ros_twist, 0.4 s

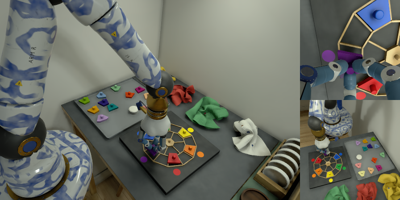R 342 -203 64, 1 -1 -100, 64 -77 1, 7, tips 0 -12 146, 11 6 146, -9 5 146. Base. Camera -47 -406 611, 67 40 -62, 55 -83 6

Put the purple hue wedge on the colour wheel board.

twist: {linear: {x: 0.002, y: -0.001, z: -0.018}, angular: {x: 0.00, y: 0.00, z: 0.00}}
gripper: {position: 0.000}
thumb: {thumb_x: 0.000, thumb_y: 0.000, thumb_z: 0.000}
index: {index_x: 0.000, index_y: 0.000, index_z: 0.000}
middle: {middle_x: 0.000, middle_y: 0.000, middle_z: 0.000}
cmd_vel: {linear: {x: 0.000, y: 0.000}, angular: {z: 0.000}}
